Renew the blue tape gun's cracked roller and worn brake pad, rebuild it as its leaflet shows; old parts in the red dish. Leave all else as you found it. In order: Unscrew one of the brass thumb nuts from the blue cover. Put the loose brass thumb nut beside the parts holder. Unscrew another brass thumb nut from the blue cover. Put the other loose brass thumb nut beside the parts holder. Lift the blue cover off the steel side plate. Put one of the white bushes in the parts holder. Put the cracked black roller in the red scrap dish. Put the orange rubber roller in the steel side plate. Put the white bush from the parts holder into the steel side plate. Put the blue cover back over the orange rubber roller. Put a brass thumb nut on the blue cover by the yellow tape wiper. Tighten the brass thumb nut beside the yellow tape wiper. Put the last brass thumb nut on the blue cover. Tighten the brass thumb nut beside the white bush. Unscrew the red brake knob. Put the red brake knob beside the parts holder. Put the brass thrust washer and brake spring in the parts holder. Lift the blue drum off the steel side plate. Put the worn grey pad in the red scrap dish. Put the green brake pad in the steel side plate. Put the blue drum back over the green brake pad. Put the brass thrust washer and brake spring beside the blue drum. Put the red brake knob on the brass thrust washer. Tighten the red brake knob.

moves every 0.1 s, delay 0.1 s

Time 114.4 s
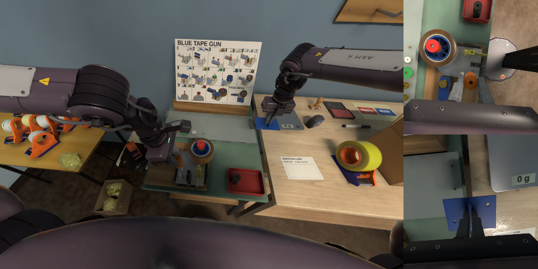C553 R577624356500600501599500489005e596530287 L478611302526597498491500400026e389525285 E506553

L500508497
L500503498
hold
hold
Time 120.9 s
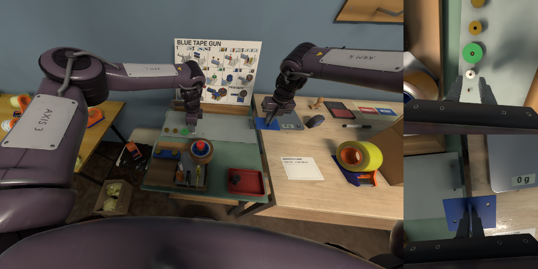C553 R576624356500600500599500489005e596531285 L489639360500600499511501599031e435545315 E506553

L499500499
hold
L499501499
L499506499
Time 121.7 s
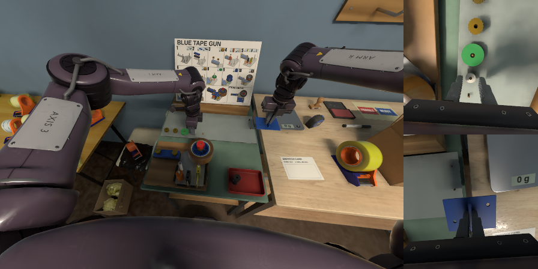C553 R576624356500600500599500489005e596531286 L489645361500600500511500599031e436548316 E506553

hold
hold
L499499498501500500481
hold
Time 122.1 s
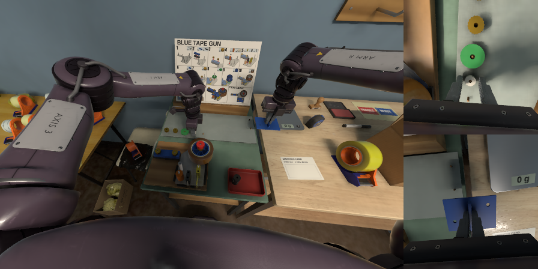C553 R576624356500600500599500489005e596531286 L489647361500600500511500599031e436549316 E506553

hold
L499499499
hold
hold
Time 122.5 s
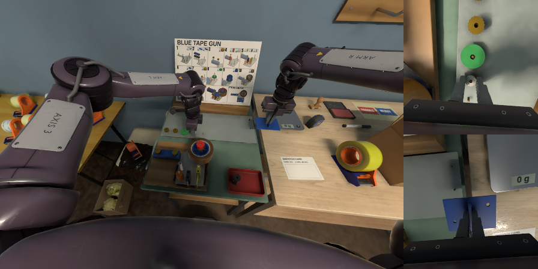C553 R576624356500600500599500489005e596531286 L489647361500600500511500599021e436549316 E506553

hold
hold
L498499498
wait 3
L499495499
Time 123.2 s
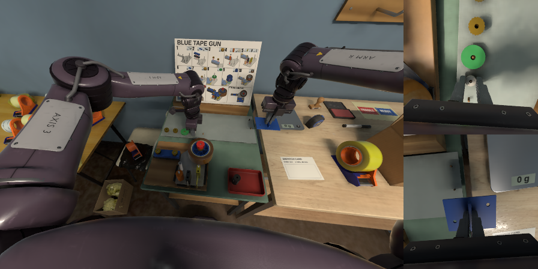C553 R576624356500600500599500489005e596531286 L489647360500600500511500599021e435549316 E506553

L499488499e502491499
L499475499
L499463498
L498454494
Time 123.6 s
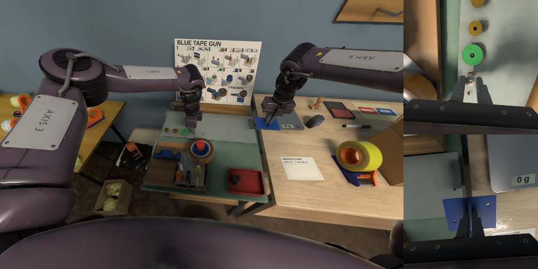C553 R576624356500600500599500489005e596531286 L489639360500600501511499599021e435545316 E506553

L497452489e496468491
L496455478e492462487
L493461467499500500500e485467485
L491474458e480474484
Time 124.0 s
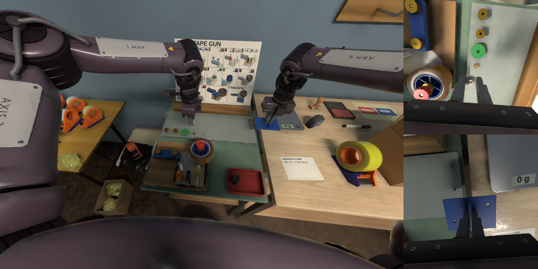C553 R576624356500600500599500489005e595531286 L487619354500600501511499599021e430531311 E506553

L490485452e478480484
L490493448e477489486
L490498447e477497489
L490500447e478501491
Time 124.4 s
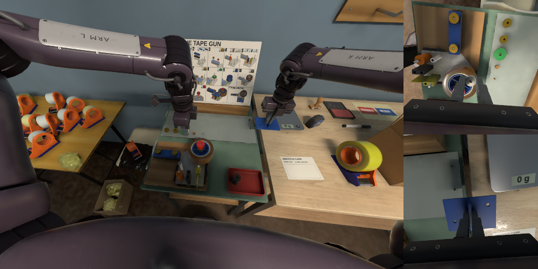C553 R576624356500600500599500489005e596531286 L483613333500600501511499599021e419521304 E506553

L490500448e481501491
L490501448e483501492
L491501450e486501493
L493502459e490502495
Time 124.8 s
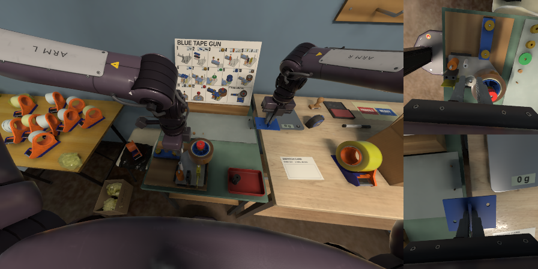C553 R576624356500600500599500489005e596531286 L479613310500600501511499599021e410521300 E506553

L495505470e495503498
L497510483
L499512493
L500508498
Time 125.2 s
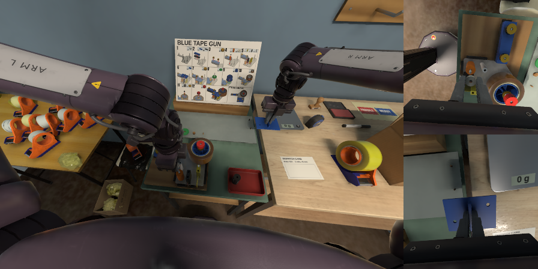C553 R576624356500600501599500489005e596531286 L476616300500600500511500599021e407522299 E506553

hold
hold
L500499498
L500500498
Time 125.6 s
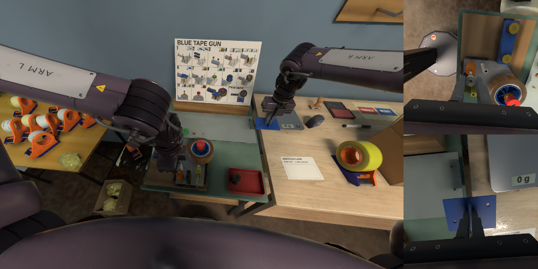C553 R576624356500600500599500489005e596531286 L477618300500600500511500599021e407523299 E506553

L500506499
L501512499
L500517499
L500519499
